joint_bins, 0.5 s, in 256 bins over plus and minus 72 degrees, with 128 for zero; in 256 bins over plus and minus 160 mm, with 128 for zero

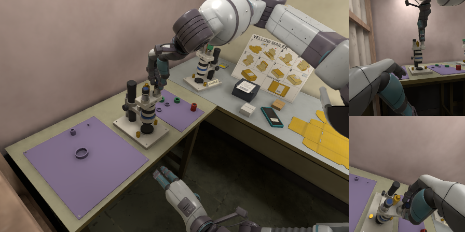R joints 130 52 -98 127 60 -99 107, 658 -200 251, 1 -1 -100, 82 -57 1, 17, tips 22 38 153, 34 75 154, 9 76 154. L joints 1 12 -12 141 28 -43 10, 458 18 31, 32 -60 -73, -89 9 -46, 119, tips 21 14 152, 30 -130 154, 6 -130 154. Torso joints 419. Base. Camera 402 366 636, 22 -72 -65, -91 -39 13

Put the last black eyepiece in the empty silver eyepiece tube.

128 128 128 128 128 127 129 42 127 119 130 129 133 129 128 132 129 128 128 128 128 128 128 128 255 128 128 128 128 128 128 128 128 128 128 128 128 128
